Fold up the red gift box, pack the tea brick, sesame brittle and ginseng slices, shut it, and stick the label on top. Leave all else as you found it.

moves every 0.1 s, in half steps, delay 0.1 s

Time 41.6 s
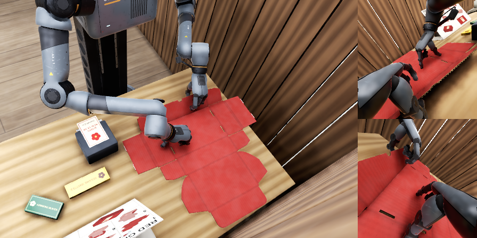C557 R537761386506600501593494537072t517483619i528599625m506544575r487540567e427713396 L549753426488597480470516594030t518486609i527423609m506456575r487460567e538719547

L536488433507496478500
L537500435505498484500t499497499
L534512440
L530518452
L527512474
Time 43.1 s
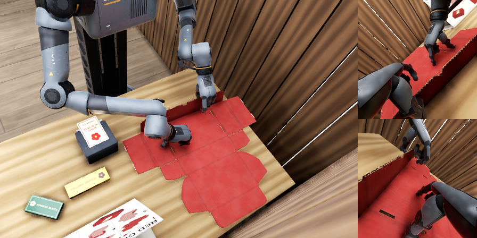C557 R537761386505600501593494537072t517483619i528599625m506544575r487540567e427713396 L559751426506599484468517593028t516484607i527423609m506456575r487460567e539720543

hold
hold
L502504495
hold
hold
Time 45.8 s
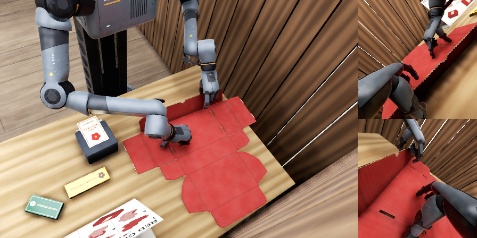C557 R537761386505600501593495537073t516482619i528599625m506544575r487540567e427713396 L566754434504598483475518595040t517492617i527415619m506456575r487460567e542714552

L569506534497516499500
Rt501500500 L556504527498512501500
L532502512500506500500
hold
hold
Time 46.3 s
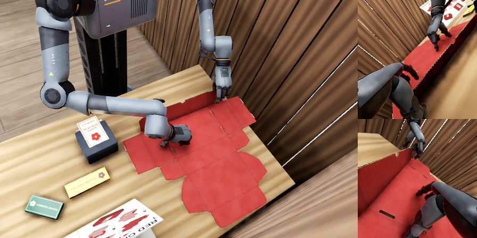C557 R537761386505600501593495537073t517482619i528599625m506544575r487540567e427713396 L578754441503598481485520597041t517493618i527415619m506456575r487460567e553699559

hold
hold
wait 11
L506502494
L519494483
L530484471500504500500
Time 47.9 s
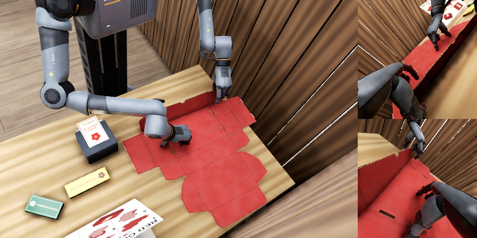C557 R537761386505600501593495537073t517482619i528599625m506544575r487540567e427713396 L579754441503598481484520597041t517493618i527415619m506456575r487460567e554699559

L526482464500514500500
L514486461501524502500
L510488463501528502500
L509488463500530500500
L503490465500530500500
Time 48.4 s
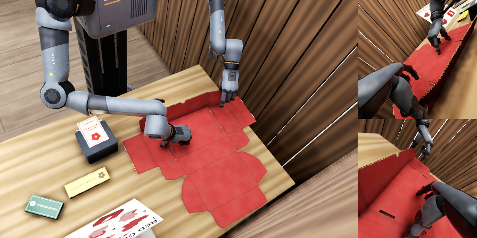C557 R537761386505600501593495537073t517482619i528599625m506544575r487540567e427713396 L583750433500598480499520598041t517494618i527415619m506456575r487460567e567691551

L495490466500530500500t500499499
L490488465500532500500
L489490468501532502500
Rt500501500 L481492470499532503500
L476496474495532504500
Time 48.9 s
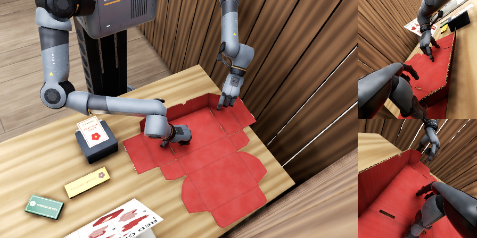C557 R537761386505600501593495537073t517482619i528599625m506544575r487540567e427713396 L581746425495598480527520594041t517493617i527415619m506456575r487460567e577685541

L473498476493532504500
L473498477493532504500
L472500480495530504500
L471504484495530504500
L470508487496530506500
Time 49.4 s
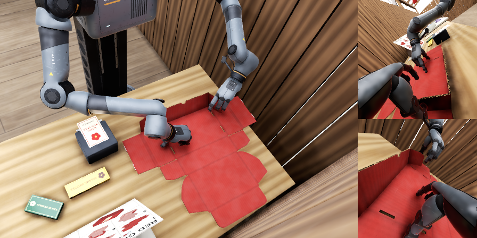C557 R537761386506600501593494537072t516483618i528599625m506544575r487540567e427713396 L574745419486596477552526581041t517493617i527415619m506456575r487460567e578690533

L468508486496528506500t501500501
L461514486498524507500
L453520486501520508500
L451526491506512511500
L453526499513508513500
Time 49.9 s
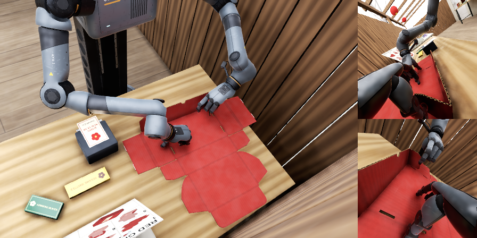C557 R537761386506600501593494537072t516483618i528599625m506544575r487540567e427713396 L561748417475594479569533564041t517493618i527415619m506456575r487460567e576697525

L464524506512506511500t500499500
L474520511510504509500
L486514507
hold
Rt501500501 L501504497
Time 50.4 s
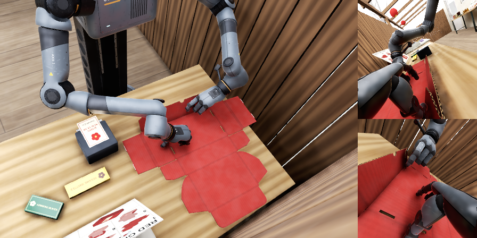C557 R537761386505600501593494537072t516483618i528599625m506544575r487540567e427713396 L553752419467594487569533564041t517493618i527415619m506456575r487460567e576699524

Lt501500499
hold
Rt501500500
Lt500501500
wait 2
L506500494
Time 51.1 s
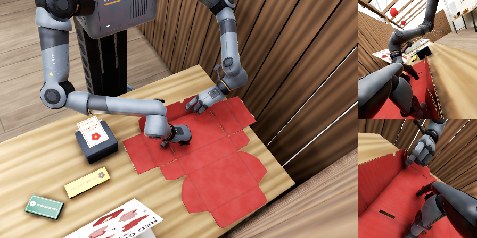C557 R537761386505600501593495537073t517483619i528599625m506544575r487540567e427713396 L553752419467594487569533564041t517493617i527415619m506456575r487460567e576699524

L525490485494498494500
L545480478487494487500
L561474488487494487500t500501501e510478511
L568474502490494491500
L568480519t500500501
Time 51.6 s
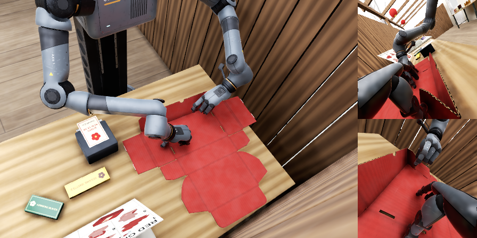C557 R537761386505600501593495537072t517483619i528599625m506544575r487540567e427713396 L561748417474595480570533564041t517493618i527415619m506456575r487460567e577696525

L562488527t500499500
L540494518
L516500503
hold
hold
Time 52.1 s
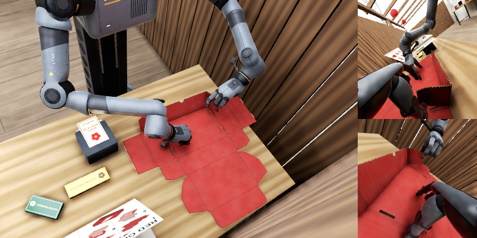C557 R537761386505600501593494537072t517483619i528599625m506544575r487540567e427713396 L573744422476594477569533564041t517493618i527415619m506456575r487460567e578693528

hold
hold
hold
hold
hold
hold
L503504497
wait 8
L503496497i500500499
L512464498t500496493i500505493
